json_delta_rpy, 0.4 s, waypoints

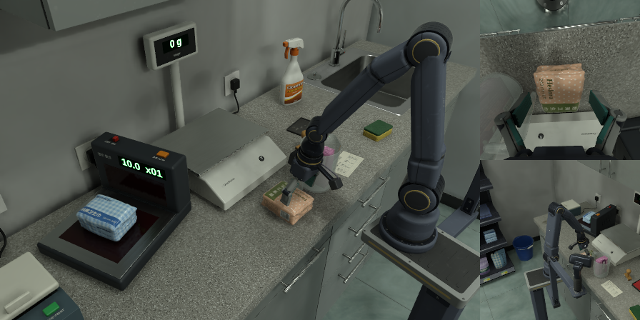R 383 97 987, 17 2 -98, -12 99 0, 96. Camera -162 740 1716, 62 -51 -59, -63 -78 0

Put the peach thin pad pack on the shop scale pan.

{"arm": {"position": {"x": -0.6, "y": -0.7, "z": -29.7}, "rotation": {"roll": 0.0, "pitch": 0.1, "yaw": 1.0}}}
